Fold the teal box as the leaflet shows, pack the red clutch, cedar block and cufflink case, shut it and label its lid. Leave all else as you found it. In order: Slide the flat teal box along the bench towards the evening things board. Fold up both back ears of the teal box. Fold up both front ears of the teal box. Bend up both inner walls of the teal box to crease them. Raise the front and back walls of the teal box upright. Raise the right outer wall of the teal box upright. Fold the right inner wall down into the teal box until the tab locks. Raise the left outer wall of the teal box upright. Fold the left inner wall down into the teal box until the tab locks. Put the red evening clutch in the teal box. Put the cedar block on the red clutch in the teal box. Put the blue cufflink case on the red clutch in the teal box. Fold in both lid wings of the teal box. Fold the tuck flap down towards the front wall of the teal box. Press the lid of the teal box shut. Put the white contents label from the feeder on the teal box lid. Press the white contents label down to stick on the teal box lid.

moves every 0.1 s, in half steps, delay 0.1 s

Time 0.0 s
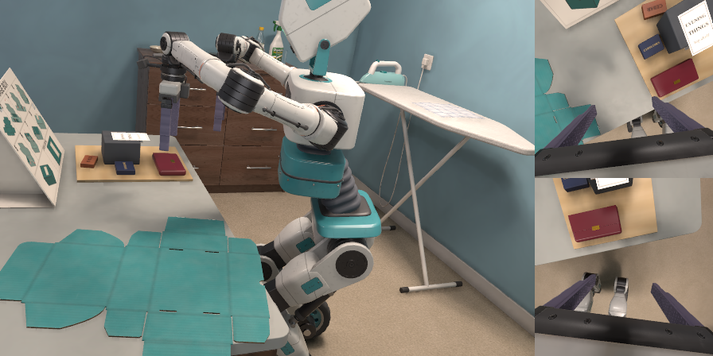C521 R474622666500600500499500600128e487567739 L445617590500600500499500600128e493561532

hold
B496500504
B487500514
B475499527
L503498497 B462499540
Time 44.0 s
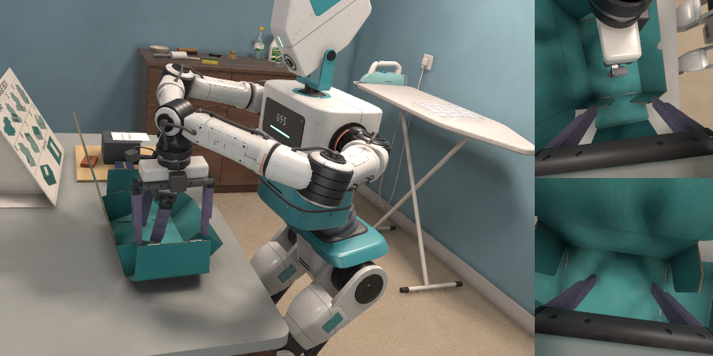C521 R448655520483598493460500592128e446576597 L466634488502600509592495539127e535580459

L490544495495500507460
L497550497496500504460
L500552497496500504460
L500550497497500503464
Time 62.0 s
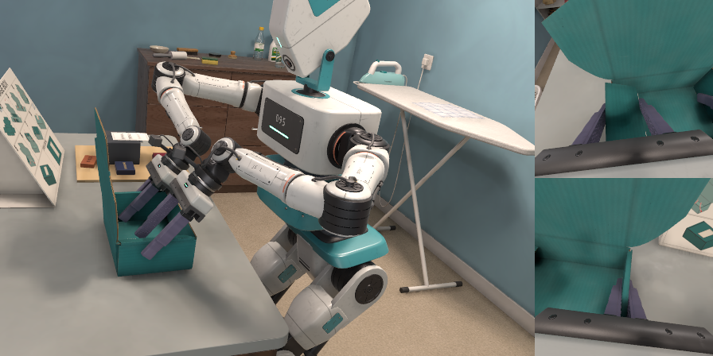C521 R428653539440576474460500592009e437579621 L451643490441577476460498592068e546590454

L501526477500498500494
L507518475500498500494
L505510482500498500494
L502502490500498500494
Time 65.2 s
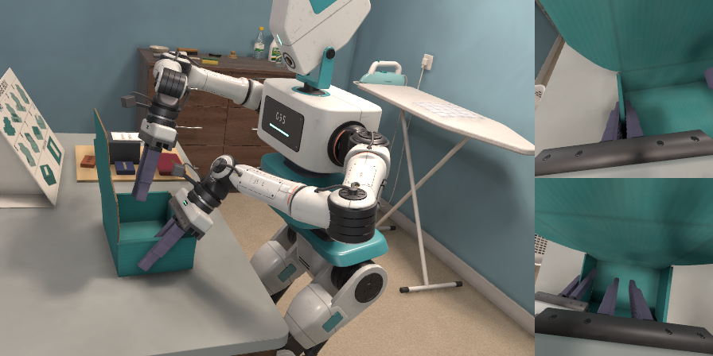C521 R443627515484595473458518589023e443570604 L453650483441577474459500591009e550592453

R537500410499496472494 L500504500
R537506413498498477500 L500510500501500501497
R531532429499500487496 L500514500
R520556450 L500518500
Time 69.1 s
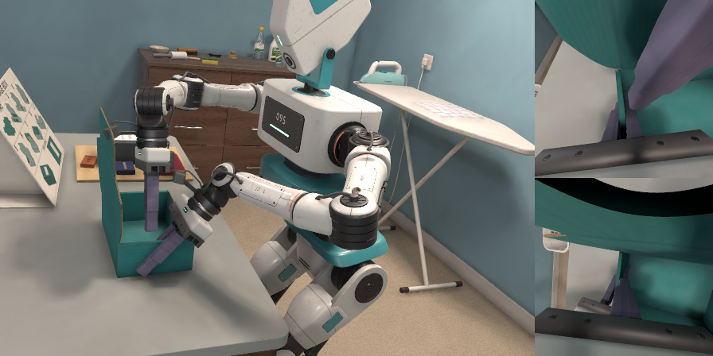C521 R456632492510596473463529588000e456578583 L452653483440576475459498591009e551595453

R486498610506532497500 L517462509497500497500
R487500614507536496500 L519434509
R487500614509536495500 L519420509
R487502611509538495500 L518416508
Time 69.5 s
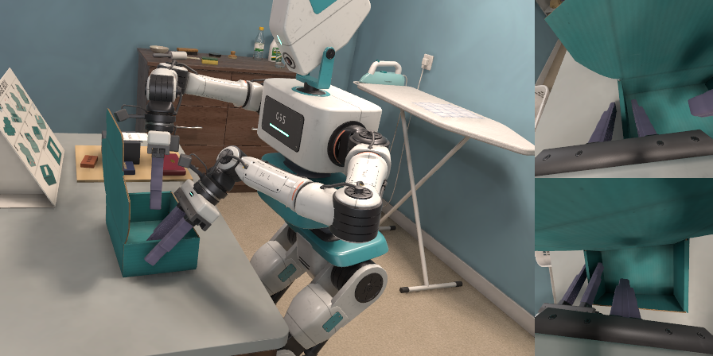C521 R453631516505597474485526595000e442576605 L456643484441576474459500591036e551591453

R486502613507538496518 L515420508501502499500e507460499
R487502614507536496500 L513450502499514493500e513470499
R487502614510536496537 L510482496494526487500e523480496
R486502613510538496500 L509500495494532484500e523490496
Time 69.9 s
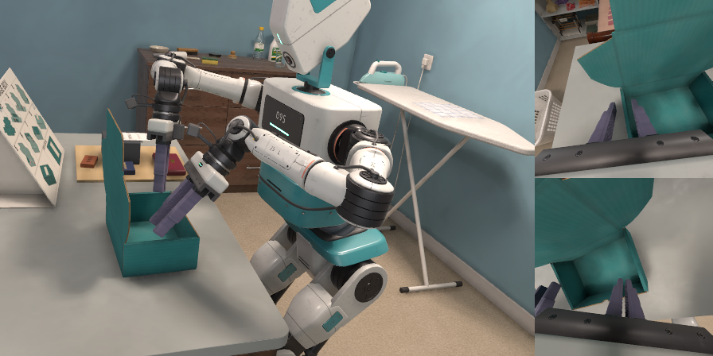C521 R450631540502598478513522597017e437574626 L459629486442578477466502594036e554584452

R486500613509538495529 L507498496494532484500
R487500614509536495500 L507496496494532484500
R489502613509536495519 L507498496494532484500
R487500611509536498500e523498595 L509500495494532484500
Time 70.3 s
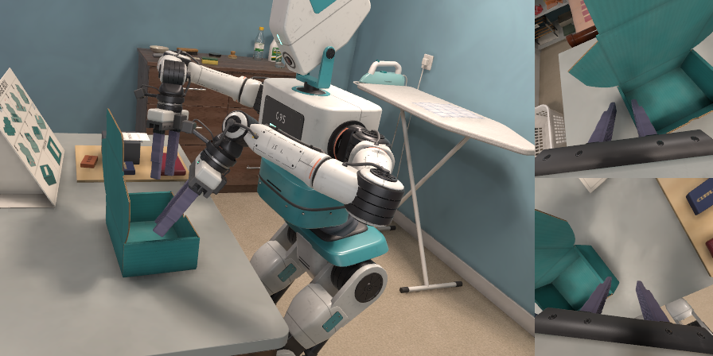C521 R447631565499599483540516590067e437574647 L461628485448584487491510599036e558582452

R487500611509536498518e531500594 L510498496494532484500
R487500611509536495500e535510590 L510498496494532484500
R487500611509538495508e542510589 L509498495494534484500
R487502611509538498500 L509498495494534484500
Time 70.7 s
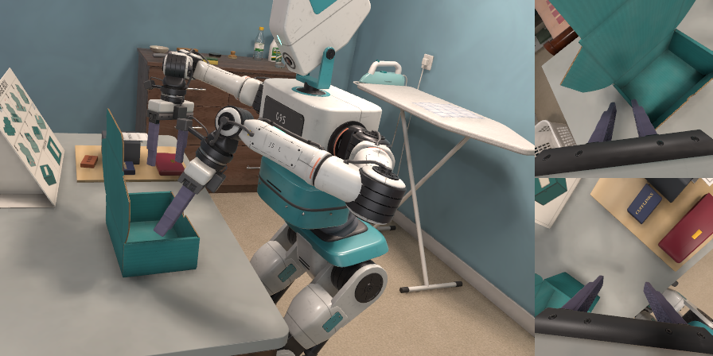C521 R445631589498599489563510577101e444576668 L463628484456590495517514598036e558581452

R487502611509536498500 L510498496494532484500
R487500611507536496500 L509498498494532484500
R487500611507536496500 L507498496494532484500
R489502610510536496500 L509498495494532484500
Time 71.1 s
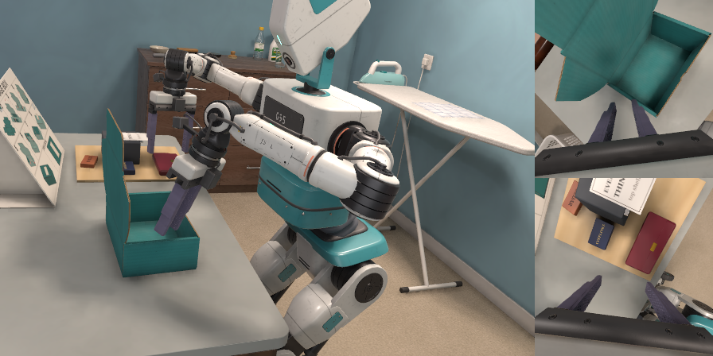C521 R442631613498600494582505556101e456580687 L465627483467594501543514589036e555580452

R489508607510534496500 L509498495494532484500
R490532593506526497500 L509496495492532485500
R491558573504516499500 L509496498492532485500
R494560541 L509498498494532484500e475486509
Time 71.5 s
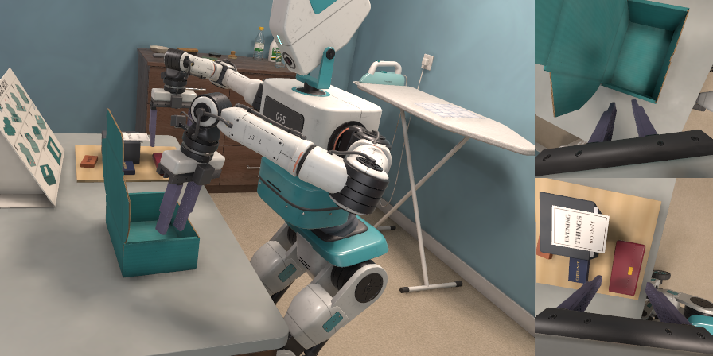C521 R440636635500600499593501537101e471585700 L467626482478598503565512575036e550578453

R498548513 L509500495494532484500
R500528500 L509498495494532484500
R500510500 L510498496494532484500
R499502499 L509498495494532484500
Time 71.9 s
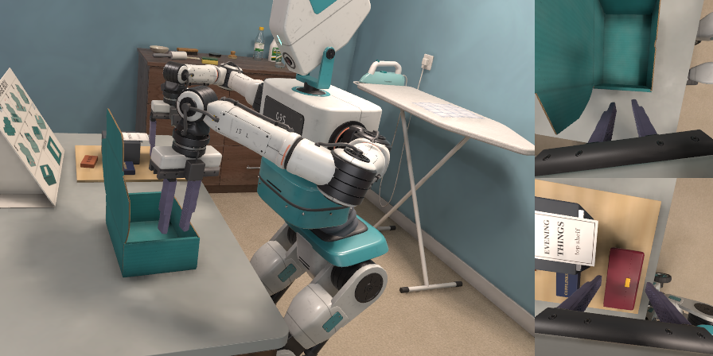C521 R439645638500600500594500535101e476587703 L469626481491600502583506556036e545576455

L509498495495530486500
L506498497498518491500
hold
hold
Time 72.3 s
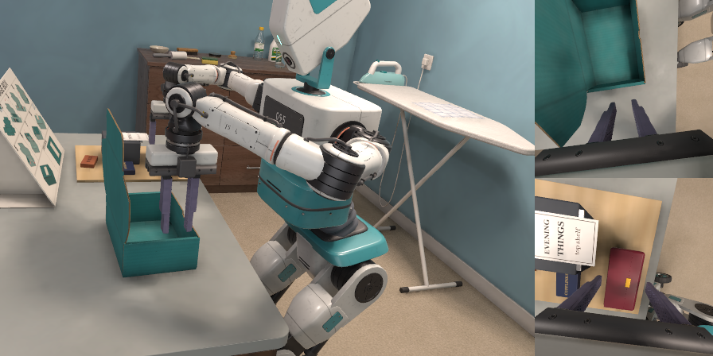C521 R439645638500600500593500536101e476587703 L470625480500600501591500541036e540575457

hold
hold
hold
L500498500
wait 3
R500512497
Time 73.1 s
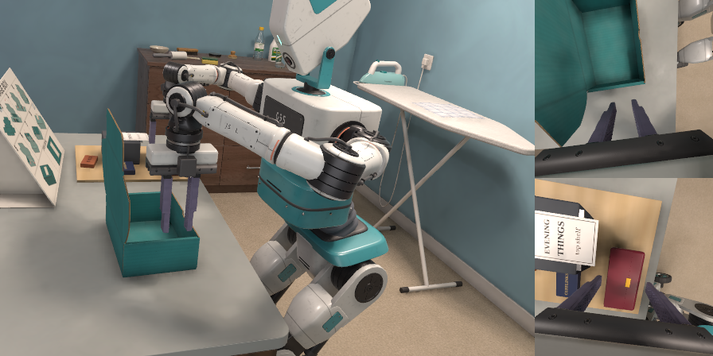C521 R439645638500600500593500536101e476587703 L470625480500600500591500541036e540575457

R500524494500498500500
R500528497
R500528500
R500522500
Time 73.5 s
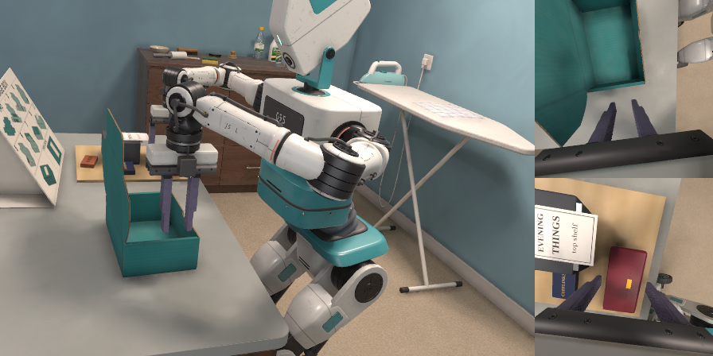C521 R439649637500600500593500536101e476587703 L470625480500600500591500541036e540575457

R500516500
hold
R500502500
R500500500500500500478
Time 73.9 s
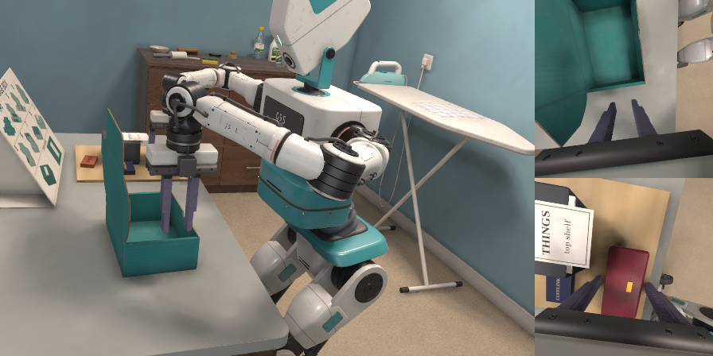C521 R439653637500600500593500536101e476588703 L470625480500600500591500541036e540575457

hold
hold
hold
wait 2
R500498500
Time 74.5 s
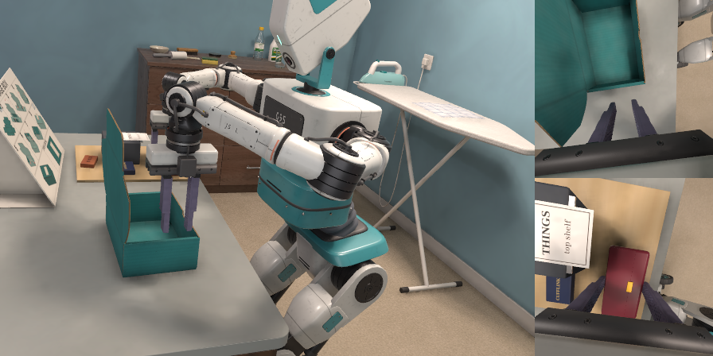C521 R439653637500600500593500536085e476588703 L470625480500600500591500541036e540575457

R500488500500500500492
R500474500
R500456500
R500444500
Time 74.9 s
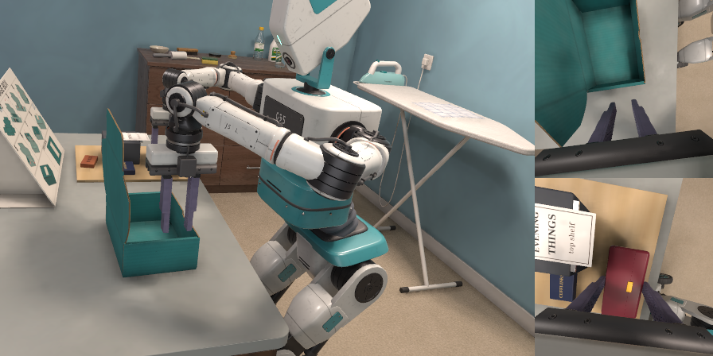C521 R439649637500600500593500536085e476587703 L470625480500600500591500541036e540575457

R500460500
hold
hold
R500500500
R500492497
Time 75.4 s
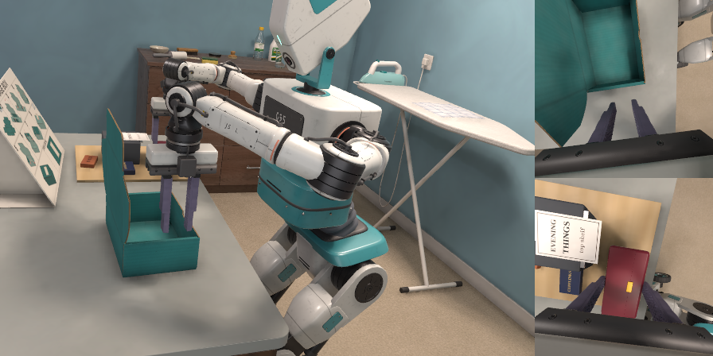C521 R439642637500600500593500536085e475587702 L470625480500600500591500541036e540575457

R502456487
R503422473
R506432441
R509462408e424466439
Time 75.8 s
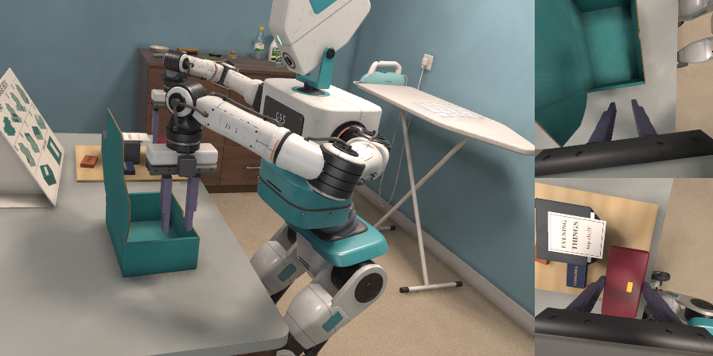C521 R439636635500600500593500536085e471585700 L470625480500600500591500541036e540575457

R511486393500498500500e422462428
R511494390e429464424
R513500392e434470414
R511500390e440472406
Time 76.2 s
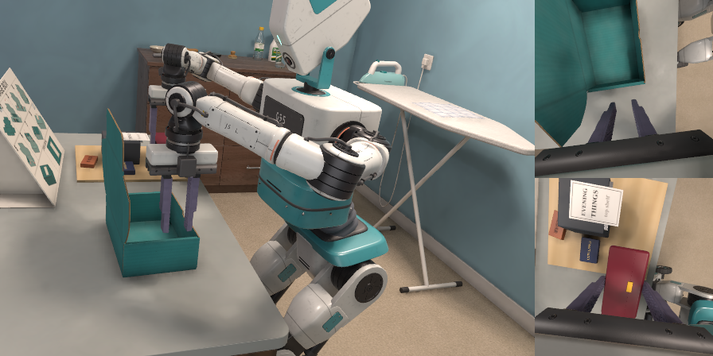C521 R442628613500600501593500537085e454578684 L470625480500600500591500541036e540575457

R513502389499498499500e447476402
R511500390e456478400
R511500390499498501500
R511500390
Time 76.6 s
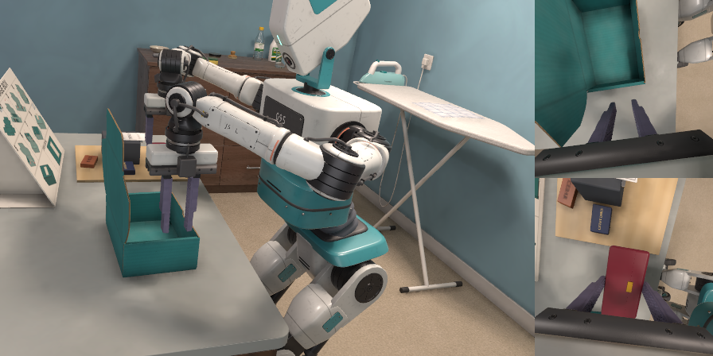C521 R444628589501600501593499538085e442572662 L470625480500600500591500541036e540575457

R511500390497498500500
R511500390
R511500390
R511498390499498501500e508486398
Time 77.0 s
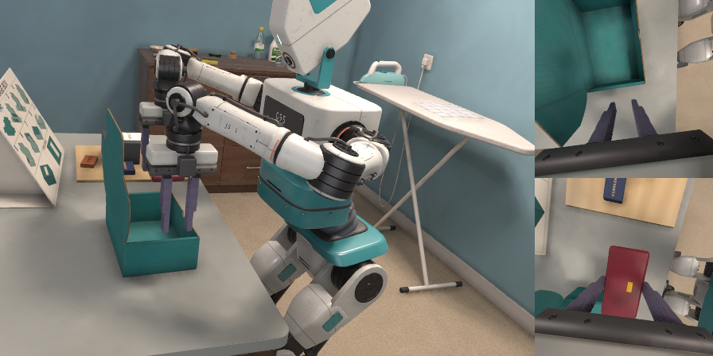C521 R447629564501600501592499539085e437569638 L470625480500600500591500541036e540575457

R510498391
R509498390
R509502390496498501500
R508506393
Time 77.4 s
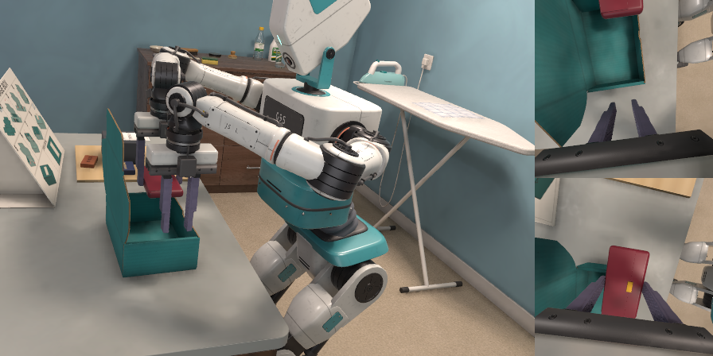C521 R450628543501600501592499539085e441567614 L470625480500600500591500541036e540575457

R508528401499498501500
R507554415
R503582446
R498596474
